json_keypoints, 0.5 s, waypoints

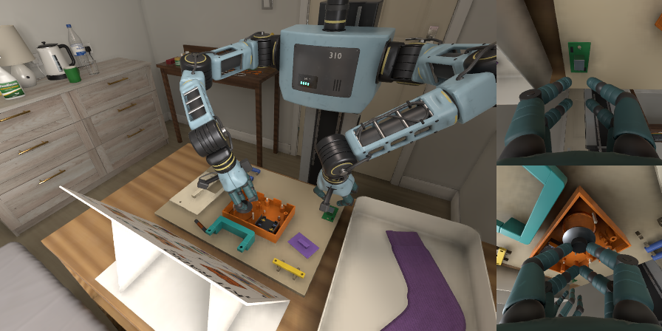R 493 -45 76, -25 28 -93, -75 -66 0, 18, tips 19 -16 131, 19 17 131, -19 6 127, -19 -6 127. L 354 153 70, -47 -1 -88, 1 -100 0, 20, tips 19 18 131, 19 -18 131, -19 -18 131, -19 18 131. Base. Camera 914 242 563, -67 -45 -59, -53 85 -4
{"right": {"points": [523.7, -79.3, 186.9, 507.5, -33.0, 75.8, 479.4, -57.9, 75.9], "thumb": [18.6, -16.5, 130.6], "index": [18.6, 17.2, 130.9], "middle": [-18.6, 6.3, 127.0], "ring": [-18.6, -6.3, 127.0]}, "left": {"points": [411.1, 153.5, 175.7, 354.7, 132.7, 70.0, 354.3, 172.7, 69.9], "thumb": [18.6, 18.1, 131.0], "index": [18.6, -18.1, 130.9], "middle": [-18.6, -18.1, 130.9], "ring": [-18.6, 18.2, 130.9]}, "base": [0.0, 0.0, 0.000]}

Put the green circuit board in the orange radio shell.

{"right": {"points": [524.2, -79.5, 173.5, 503.0, -38.2, 62.2, 485.9, -53.4, 62.2], "thumb": [18.6, -6.9, 127.2], "index": [18.6, 1.3, 124.9], "middle": [-18.6, 2.1, 124.9], "ring": [-18.6, -2.1, 124.9]}, "left": {"points": [411.3, 153.4, 175.6, 354.8, 132.4, 69.8, 354.3, 173.1, 69.8], "thumb": [18.6, 18.3, 131.1], "index": [18.6, -18.7, 130.9], "middle": [-18.6, -18.7, 130.9], "ring": [-18.6, 18.8, 130.9]}}
